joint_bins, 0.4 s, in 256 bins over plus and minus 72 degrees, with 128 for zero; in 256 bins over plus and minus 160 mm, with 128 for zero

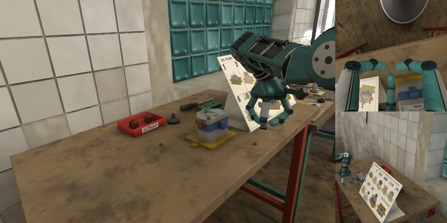R joints 20 17 83 -40 -107 -83, 408 -192 75, 0 0 -100, 59 80 0, 22, tips 0 -19 137, 17 10 136, -17 10 136. Torso joints 842. Base. Camera 100 351 346, 79 -51 -34, -56 -82 -8

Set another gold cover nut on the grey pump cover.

128 127 130 128 129 127 39 128 128 128 128 128 128 128 128 128 128 128 128 128
